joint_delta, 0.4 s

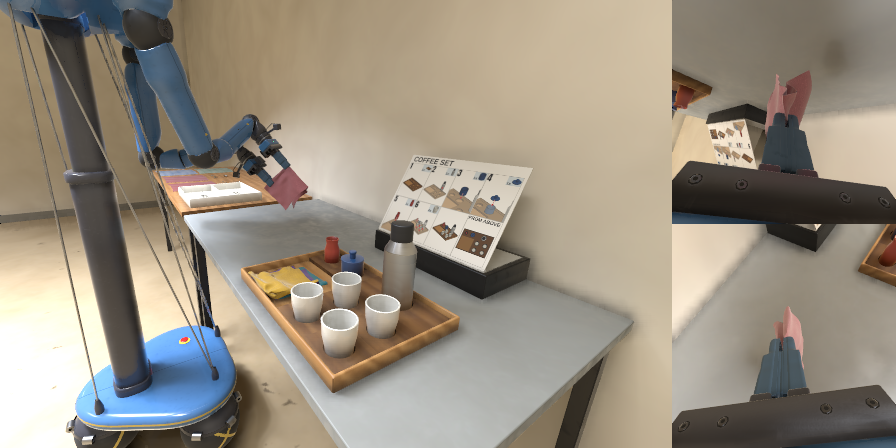R joints -40 20 95 -45 -106 -109, 537 -29 1069, 47 -50 -73, -73 -68 0, 2. L joints -14 -8 113 25 -66 -35, 487 22 993, 50 -53 -68, 74 68 1, 2. Torso joints 798. Base. Camera -15 -1266 1233, 52 80 -30, 84 -54 2

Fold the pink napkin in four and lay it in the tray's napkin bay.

R493495507497506485499 L497490512488504519498 B500500500
